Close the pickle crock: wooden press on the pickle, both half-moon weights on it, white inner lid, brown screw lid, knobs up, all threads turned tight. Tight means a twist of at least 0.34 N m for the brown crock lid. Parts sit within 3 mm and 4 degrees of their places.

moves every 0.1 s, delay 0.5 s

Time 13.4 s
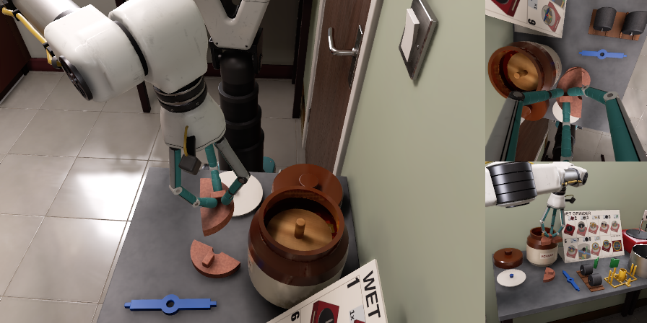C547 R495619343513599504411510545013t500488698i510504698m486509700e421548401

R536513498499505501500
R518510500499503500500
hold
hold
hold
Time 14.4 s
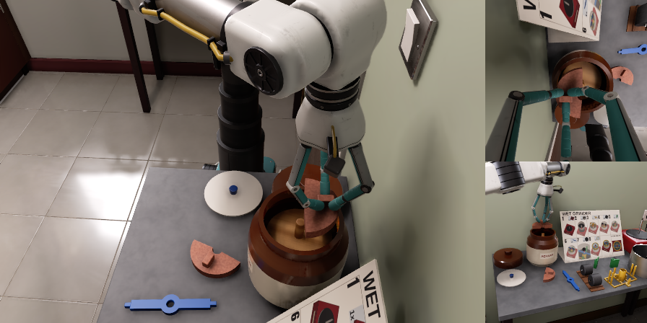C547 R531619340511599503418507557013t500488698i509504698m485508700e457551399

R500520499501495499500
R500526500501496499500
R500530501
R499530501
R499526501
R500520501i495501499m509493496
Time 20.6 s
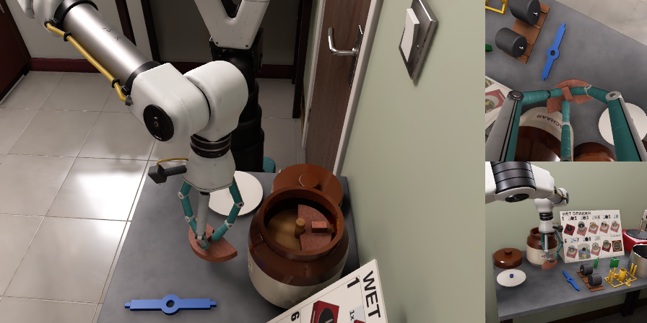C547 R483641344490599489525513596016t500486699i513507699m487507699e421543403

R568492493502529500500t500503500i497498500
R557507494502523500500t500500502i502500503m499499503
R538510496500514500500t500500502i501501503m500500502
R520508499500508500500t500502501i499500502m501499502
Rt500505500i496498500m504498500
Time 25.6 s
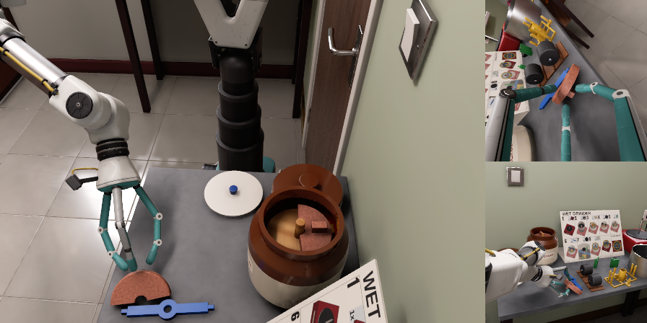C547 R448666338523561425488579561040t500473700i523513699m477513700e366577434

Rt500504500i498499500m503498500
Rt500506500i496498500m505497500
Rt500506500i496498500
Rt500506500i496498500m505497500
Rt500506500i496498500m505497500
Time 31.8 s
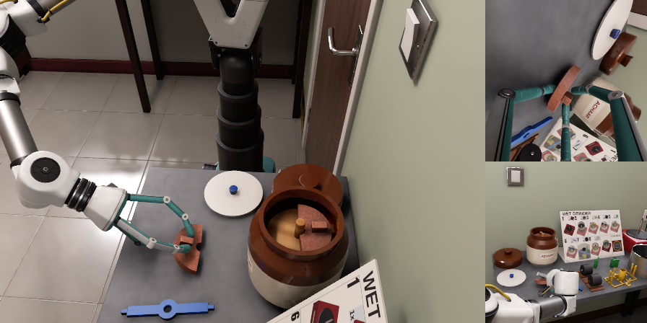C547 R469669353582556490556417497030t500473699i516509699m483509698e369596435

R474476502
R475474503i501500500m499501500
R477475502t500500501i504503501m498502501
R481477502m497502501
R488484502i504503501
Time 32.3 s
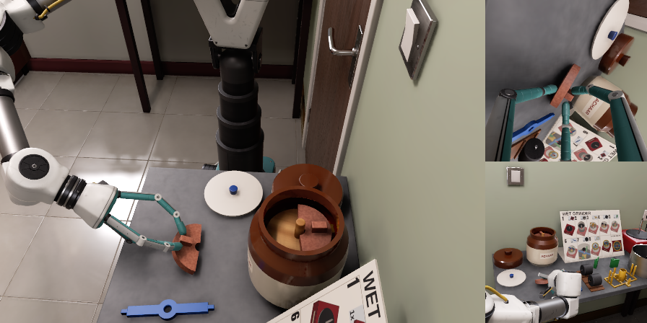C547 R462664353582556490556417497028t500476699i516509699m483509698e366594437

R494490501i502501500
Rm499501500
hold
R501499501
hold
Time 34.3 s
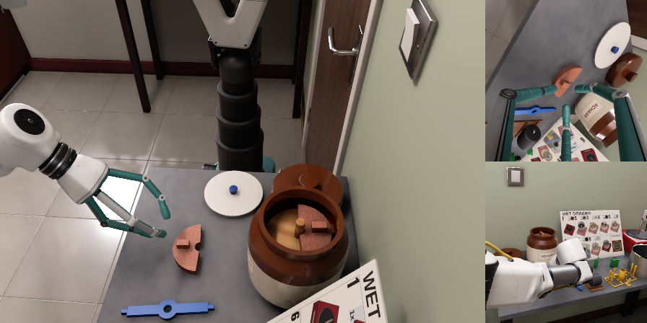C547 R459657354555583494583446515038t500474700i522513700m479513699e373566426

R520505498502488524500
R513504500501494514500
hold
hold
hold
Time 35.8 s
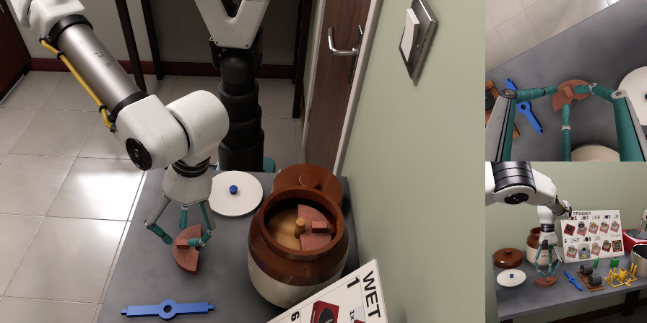C547 R468664352481598500584517551027t500479698i517510698m483509698e420550401

Rt500505500i496497500m504498500
Rt500499500i496497500m499500500
Rt500502499i495498498m503498499
Rt500505498i491496496m507497497
Rt500504499i495498498m505498499
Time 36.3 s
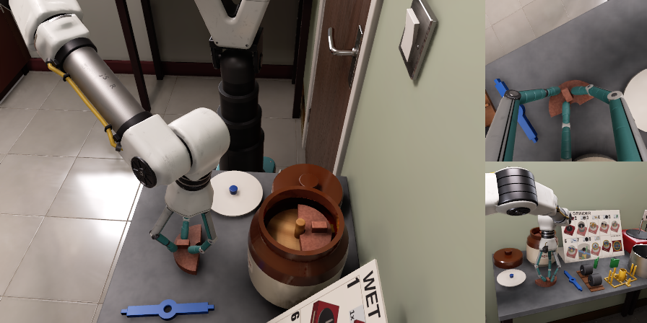C547 R468669352481598501584516552023t500482699i514508699m484509699e419556400

hold
Ri495497498
Ri494497498m505499499
R501497501
R501492501
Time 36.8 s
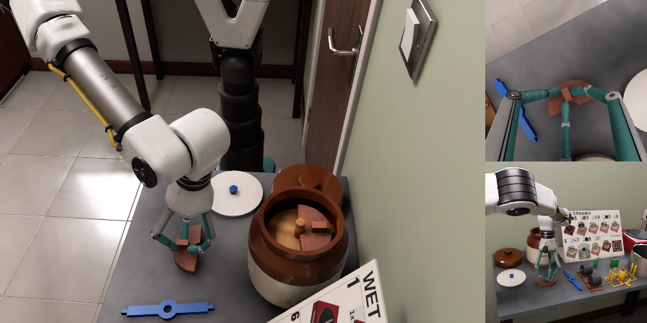C547 R468669352481598501584516552018t500484699i513507699m486507699e419556400

R501491501m506500498
R501491501i493497497
R501495501t500503499i492496497m507499498
Rt500504499i493496498m503497499
Rt500502500i499499501m500498501
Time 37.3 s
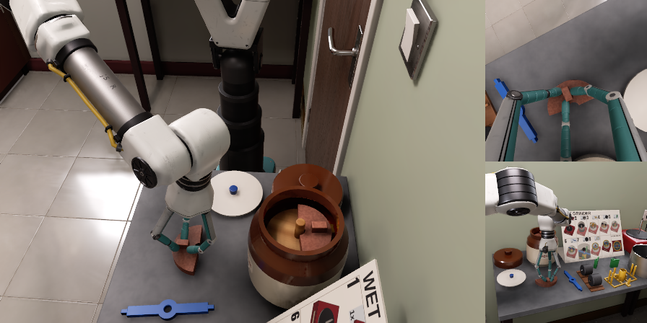C547 R468669352481598501584516552018t500485699i513507699m486507699e419556400

Rm500498500
Ri500499500
Rt500498500i504501500m498500500
Rt500492501i510505501m492504501
Rt500488501i513508502m489506502
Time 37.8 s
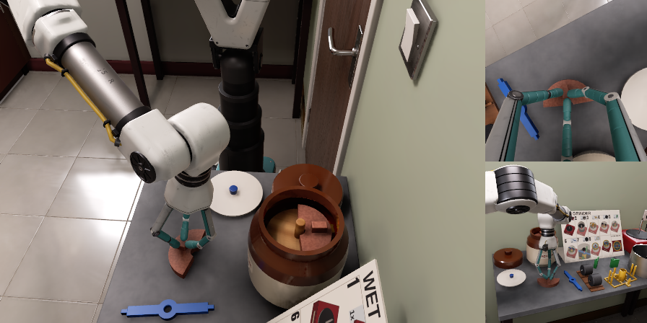C547 R468667352481598501584516552008t500488698i507504697m491506698e419555400

Rt500490501i510506501m490505501
hold
Ri502501500m498501500
hold
hold
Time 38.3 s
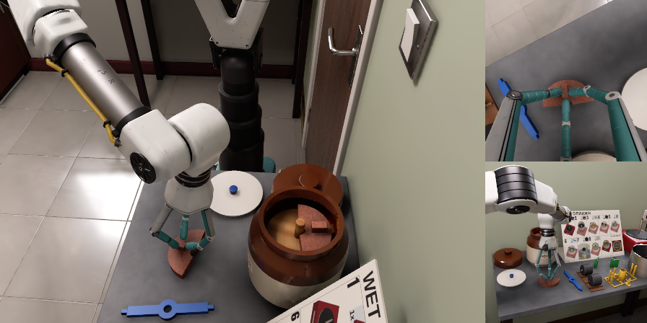C547 R468667352481598501584516552029t500478699i517510699m482510699e419555400

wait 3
R501498500
hold
hold
R498499499499512500500
R494500498499523499500
R493504497500528500500
R495507498500525500500
R498506499500516500500
hold
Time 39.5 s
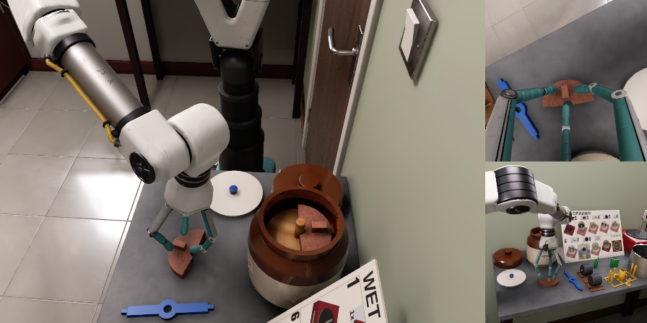C547 R468667352481598501585516550036t500476699i520512699m479512699e419555400

hold
R501500501
hold
hold
Rt500505500i497498500m503498500
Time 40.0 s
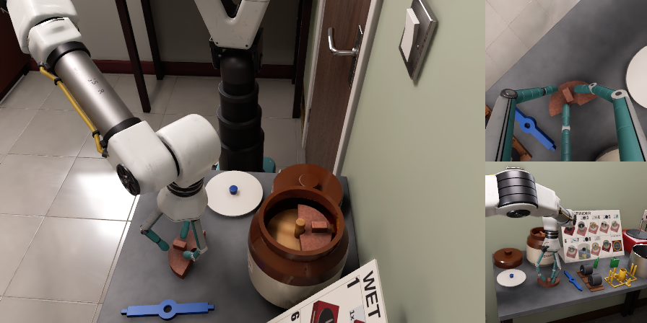C547 R466669351482598506596516524035t500476699i520512699m479512699e419557400

hold
Rt500505500i497498500
Rt500505500i497498500m503498500
Rt500505500i497498500
Rt500505500i497498500m503498500
R501499501t500499500i497498501m503498501
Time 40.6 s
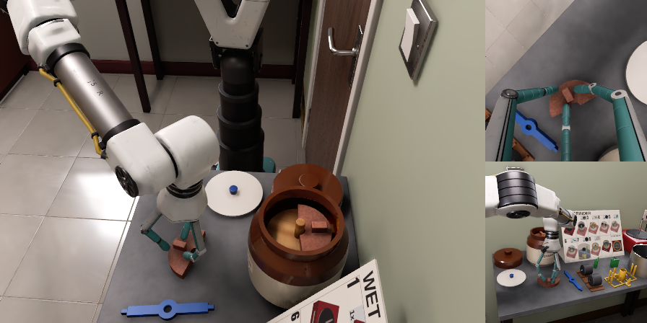C547 R466669351482598506596516522028t500480699i518510699m482510699e419558400

Rt500498500i496498501m503498501
Ri501501500m504498500
Rt500502500i497499499m502500500
Rt500507498i492496497m507497497
Ri491495497m507497497
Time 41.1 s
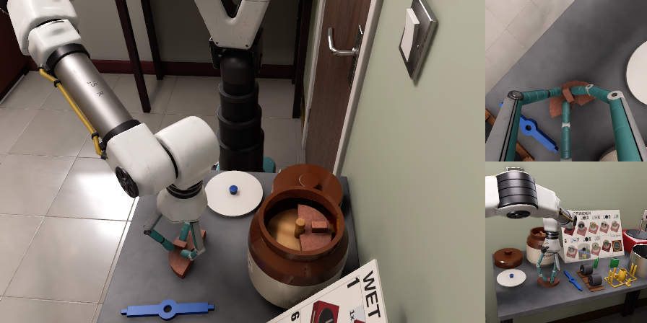C547 R466669351482598506596516522020t500484700i515508700m485508699e419558400

Rt500504499i492496498m506498498
Rm504500499
Ri493495497
hold
hold
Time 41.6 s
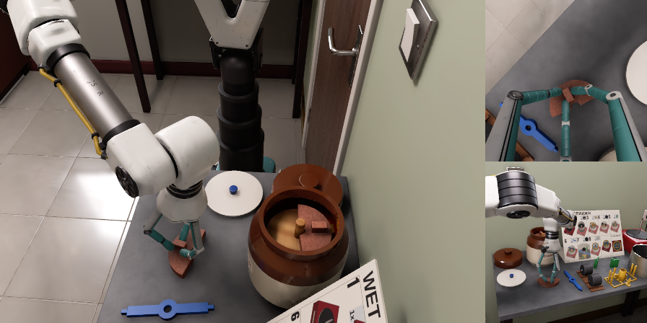C547 R466669351482598506596516522016t500486699i514508700m488505699e419558400

hold
hold
Ri493494498m504501500
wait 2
R501497501
R501495501
R501491501
R501489501
R501490501i491494497m505501499
Rt500503499i490493496m505501498
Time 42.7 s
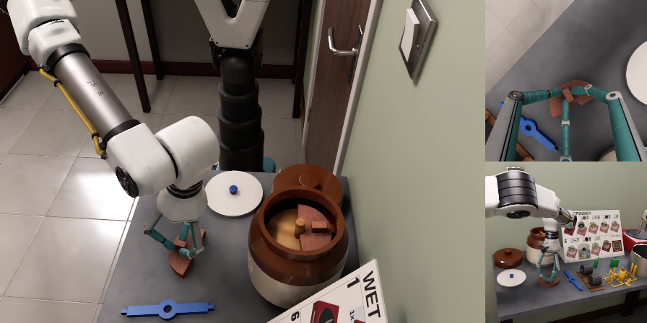C547 R466669351482598506596516522016t500486699i514508700m488506699e419558400

Rt500504499m506500498
R501497500t500505498i490494496m506497497
hold
hold
R502484501
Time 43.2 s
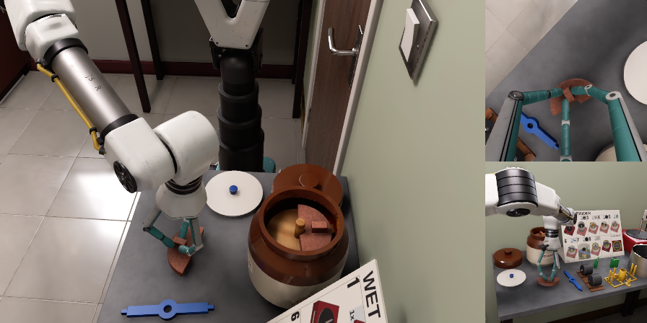C547 R466666352482598506596516522015t500487699i514508700m489506699e418556400

R503468501500499500500t500503499m505501499
R507446500500496500500
R512432499500494500500
R522423496500492499500i491492496m506501499
R532421494500491499500
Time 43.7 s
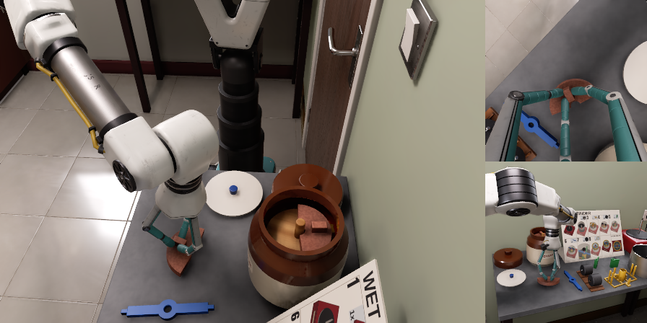C547 R466665351482598506596516522013t500488698i514509700m490504698e418555400

R545425491500491499500
R554432489500491500500
R564442487500491500500
R571451485500491500500
R576463484499491499500i491492496m505502499
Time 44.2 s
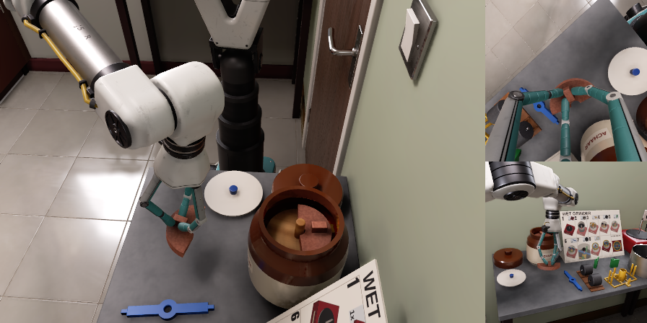C547 R472640350483598504594515530013t500488698i514509700m490504698e420543403

R577475484499491499500
R565492487499492499500i490494496m504499498
R549504490
R529508495
hold
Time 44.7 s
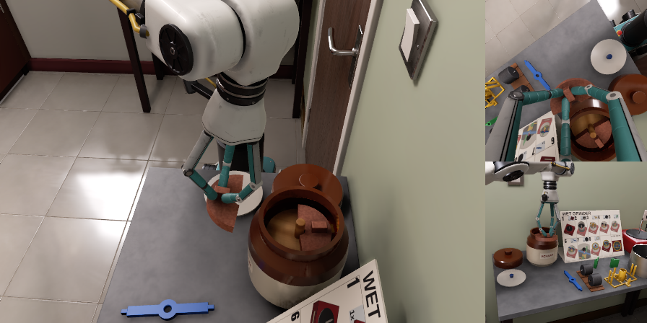C547 R499617344483599502589514543013t500488698i515508700m491505698e442538402

R504501500499499500500
hold
hold
hold
R497507501501497497500
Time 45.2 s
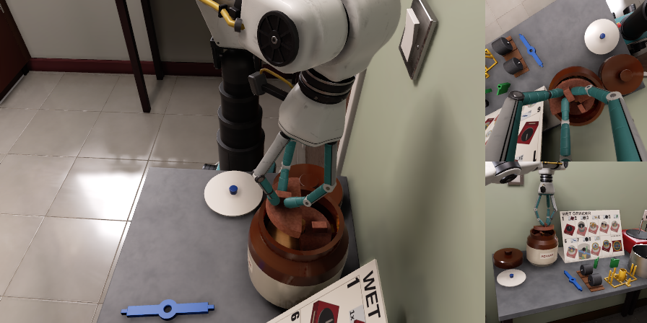C547 R515618340483599501587514548013t500488698i514509700m490504698e462544402

R495516501501495494500
R495526501501495494500
R497530501
R500531502e496515495
R502530502e501515496
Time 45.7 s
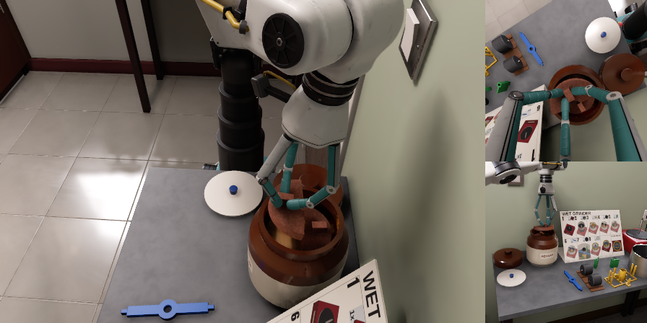C547 R515619340485599501586513549013t500488698i514509700m490504698e462544402

R502524501i491493497m505501499e502513497
R502519501t500502499i493494497m504501499e503510498
R501511501t500501500i498498499m501500500e502509498
Rt500499500i500501500m499500500e501505499
Rt500499500i501501500
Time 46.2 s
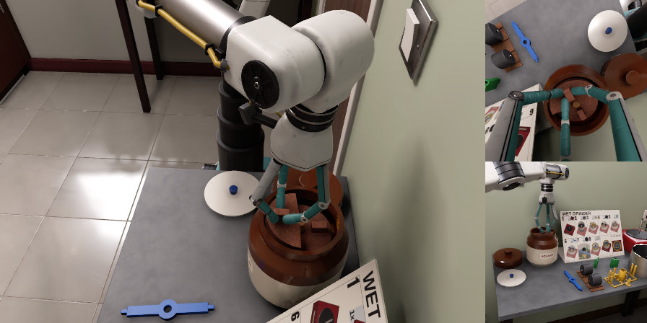C547 R514630340489599501585509553013t500488698i514509700m490504698e456549400

R500500501t500498500i501501500m498501500
Rt500497500i502501500m497502500
hold
Rt500497500m497503500
Rt500497501i500499499m497503501
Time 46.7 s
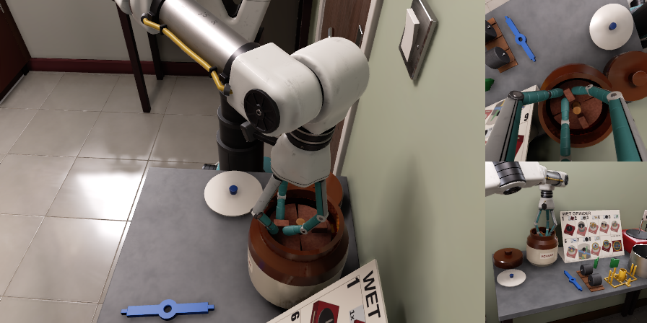C547 R515635340489599501585509553016t500487698i516510700m489504698e456551399

hold
Rt500497501
R500499502
Rm500501500
Rt500497501
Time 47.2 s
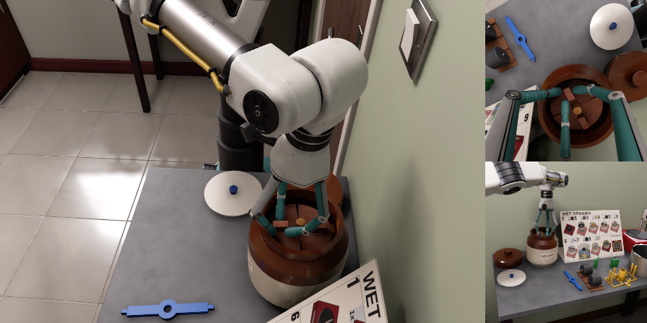C547 R515635340489599501585509553023t500484698i517511700m485507698e456551399

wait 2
R499487501
R498475504500499500500t500497501
R493463516501492499500
R487461532502483498500t500496500i502501500m497502500
R479471550502475497500t500494499i506503500m493504500
R473486563503470497500
R470503570503468497500
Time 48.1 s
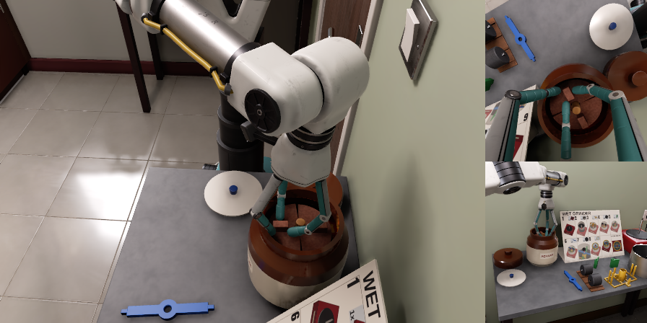C547 R515634340489599501585509553025t500481700i517510699m484509699e456550399

R470516572503466497500i501501500
R471528569503466497500e442502510
R473538566503466497500e449511508
R476548559502466497500e457519505
R480557551502466497500e465528501
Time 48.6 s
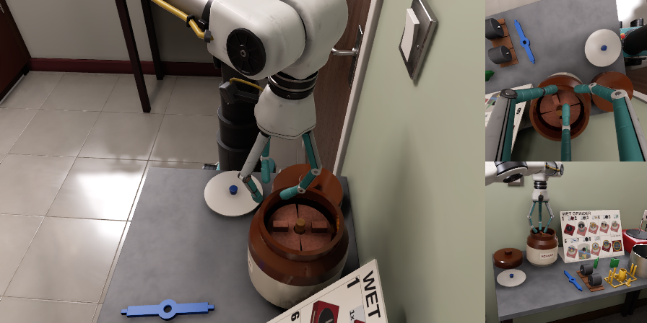C547 R506624358492600500564505577039t500474699i523513699m478513699e435537402

R485563540502466497500e474535497
R489566530502468497500e481538495
R494559519501474497500
R497547511500482498500
R499528505500490499500
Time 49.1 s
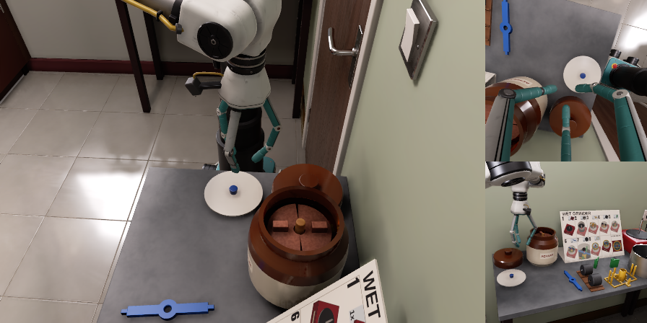C547 R496637381496600499526502596040t500474699i523513699m477513699e415541405

R501514503
hold
hold
hold
hold
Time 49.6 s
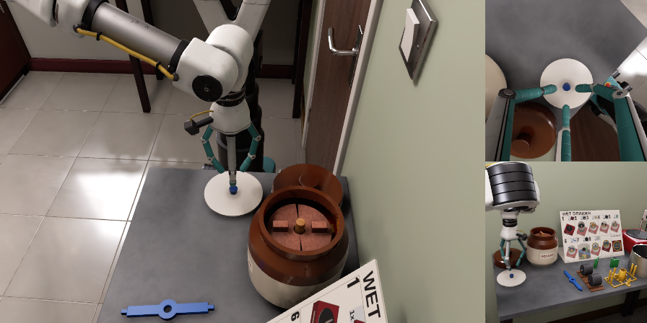C547 R492661391500600500488500599040t500474699i523513699m477513699e411553403

hold
hold
R501499500
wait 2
R501508500t500499500i499500500
R502516500t500504499i494497498m505497499
R502523500t500501500i498499500m501499500e506512496
R502522499t500503501i497498501m503498501
R502516500t500503501i498498501m503499501
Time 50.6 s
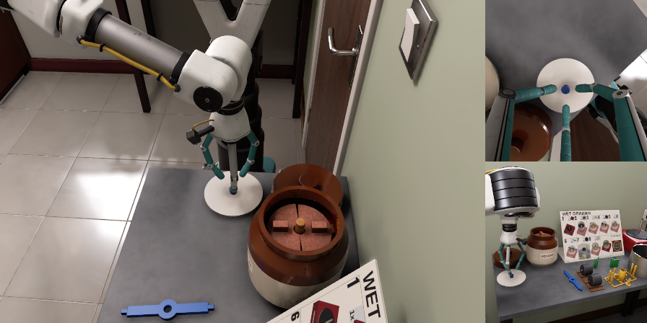C547 R492663391500600500487500599040t500474699i523513699m477513699e411554403

R501511501t500504500i496497500m504498500
Rt500505500i495497500m505498500
Rt500505500i495498500m504497500
Rt500505500i496498500m504498500
Rt500505500i495497500m504497500
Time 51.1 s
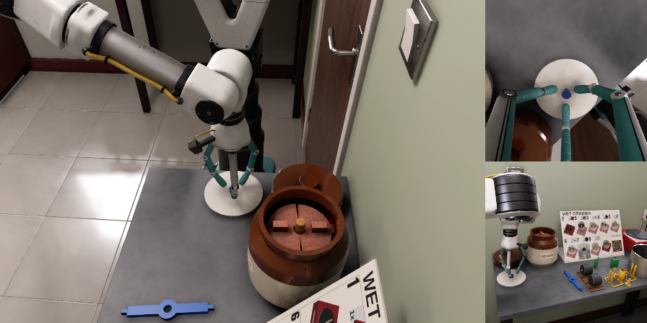C547 R492670390500600500487500599032t500477700i519511700m481511700e413558401

Rt500505500m505497500
Rt500505500i499500500m501500500
R502492501t500503499i495498498m505498498
R502479501500499500500t500506497i490494496m510495496
R502459500500493500500
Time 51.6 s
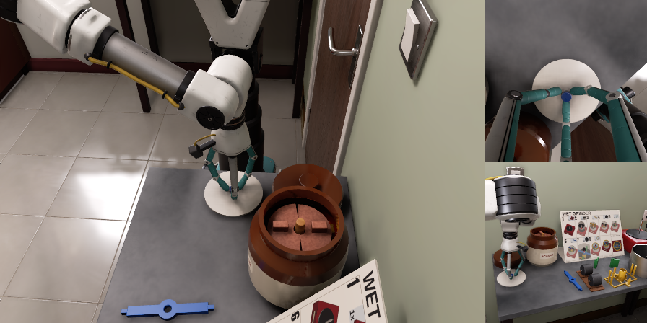C547 R492671390500600500487500599017t500485700i512507700m486507700e413559401

R503438498499484500500i490494496m510494496
R506423494499476500500i490495496
R509416488500471501500
R514417480500469501500
R520421471500468501500e514472504
R526429461500467500500
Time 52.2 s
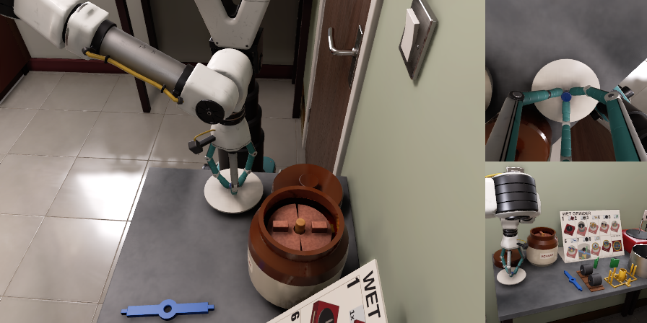C547 R492662390500600500481500598015t500487699i512506700m487507700e412554403

R533439451500467500500
R538453442500467500500
R542468435500468500500
R544483431500468500500
R545497430500468500500
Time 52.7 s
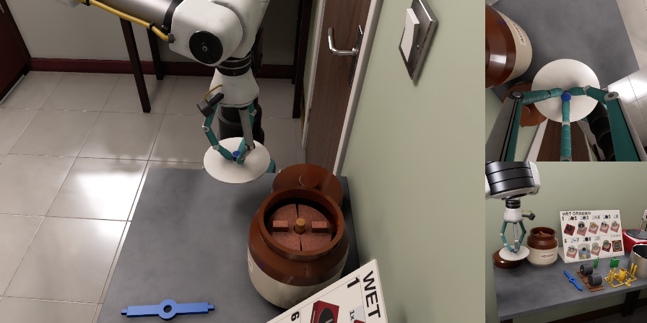C547 R497633383500600500446500584015t500486699i512506700m487507700e414541405

R540507437499472500500
R532514450499478500500
R521513466498486500500
R511509482498492500500
hold
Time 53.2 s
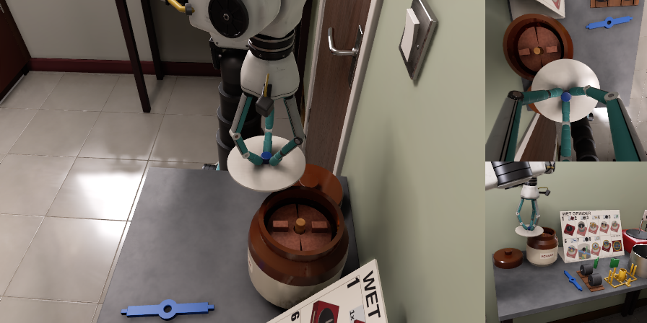C547 R514618355500600501413499548015t500486699i512506700m487507700e438544400

hold
hold
R500498501
R500499501
R500504501500500501500
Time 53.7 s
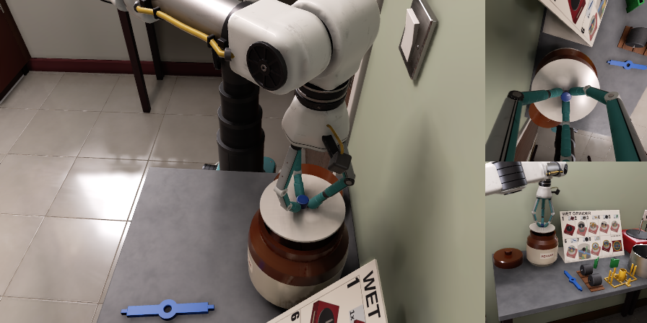C547 R523622342500600501404499530015t500486699i512506700m487507700e454552399

R499510501501500503500i490496496
R499513501
R500512501t500504499i492497498m507496498
R501508501t500501499i498499499m503499499
R501504501t500499500i501500500m500501500
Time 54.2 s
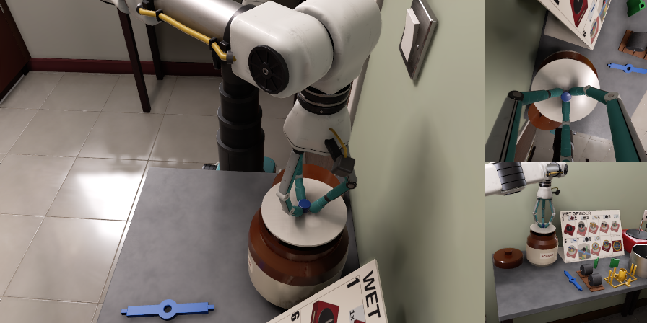C547 R523623341500600500404500529015t500486699i512506700m487507700e454552399

Rt500499500i501500500m499501500
Rt500498500i501501500m498501500
Rt500497500i502501500m498501500
Rt500494500i506503500m495503500
Ri506504500
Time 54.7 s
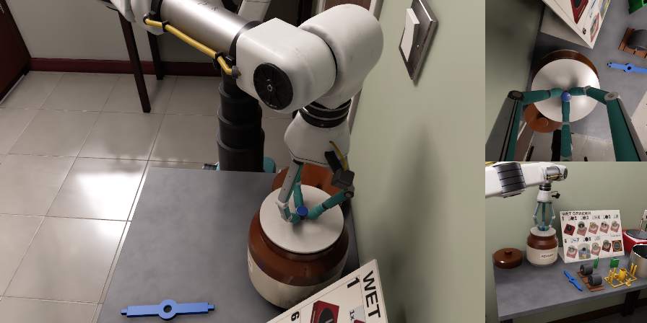C547 R523628341497600501404497529016t500486699i512507700m487507700e456554398

Rt500496501
hold
R500499501t500499500
R500499502t500499500
hold
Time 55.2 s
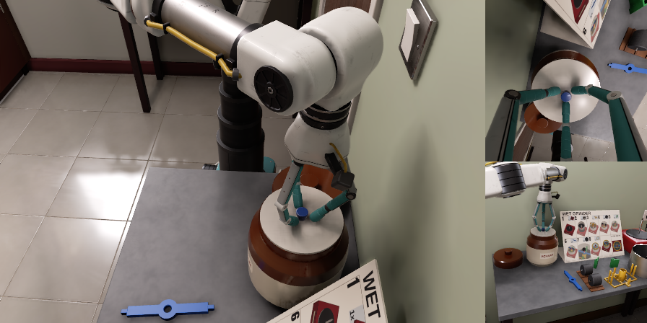C547 R523628341497600501404497529029t500479699i518510700m481510700e456554398

R500499502
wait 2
R500488502
R501477505500498500500t500498500i502501500m498501500
R506469521500490500500t500492500i507504500m493504500
R511470541500482499500t500487500i511506500m489507500
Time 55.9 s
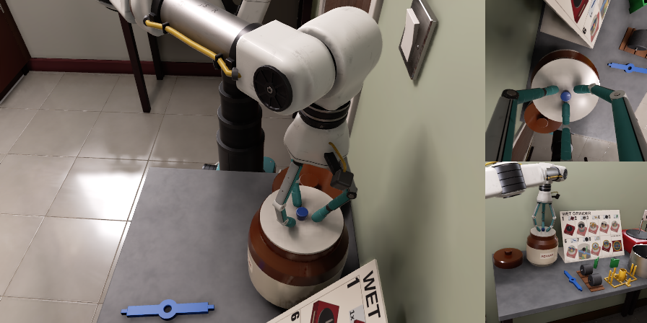C547 R523628341497600501404497529033t500477700i520511700m480511700e456554398

R516482559500475499500t500488500i510506500m490506500
R517496569500472499500e477485502
R518512572501471499500t500498500
R518525571501471499500
R517539564501471499500
R515550556501471499500
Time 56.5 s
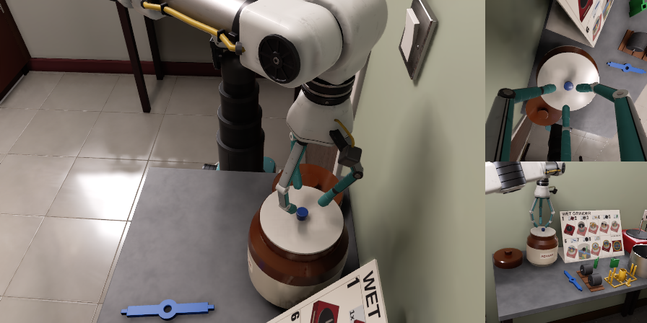C547 R525619351498600500401498514057t500465700i530517700m470517700e451548399

R511559544501471499500
R509562533501473499500
R506556521500478499500
R504545512500485500500
R502528506500491500500
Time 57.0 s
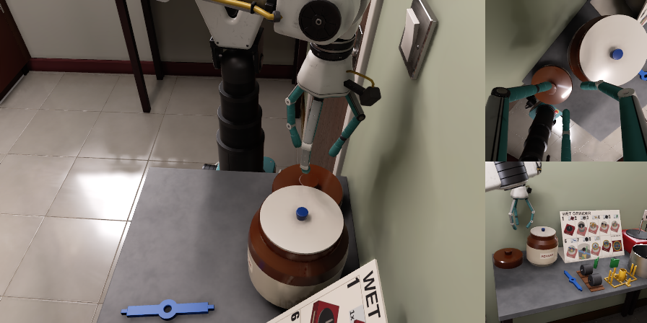C547 R531627376499600499403499477061t500463700i532519700m468518700e446549399

hold
hold
hold
hold
hold
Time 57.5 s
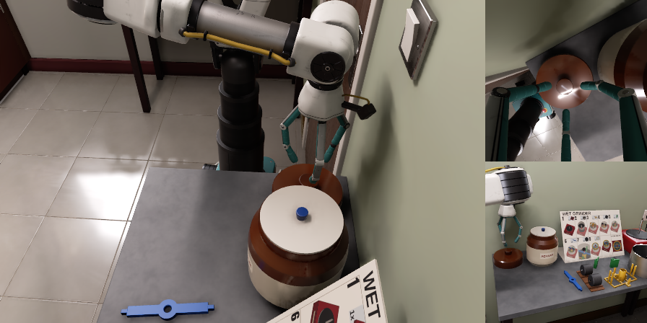C547 R533649386500600500414500448061t500463700i532519700m468518700e447560397

hold
R501509501t500501500i498498499m503499499
R501520501t500507499i491494498m510495498
R501527501t500502500i498499500m502499500
R501527500t500504499i495498499m504497499
R501520500t500511498i488493497m512493497
R501512501t500504500i496498500m504498500
